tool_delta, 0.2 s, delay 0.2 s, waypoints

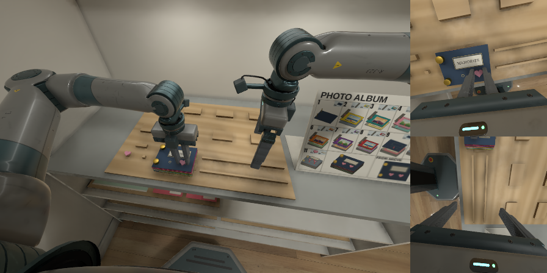R 159 358 293, 0 100 1, 28 -1 96, 128. L -82 465 313, 5 100 -1, 98 -5 -18, 24. Base. Head 9 47. Camera 525, 0 73 68, 100 0 0

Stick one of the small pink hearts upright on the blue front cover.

R501500500500500499500 L500500501500500500515 B500500500 E498500
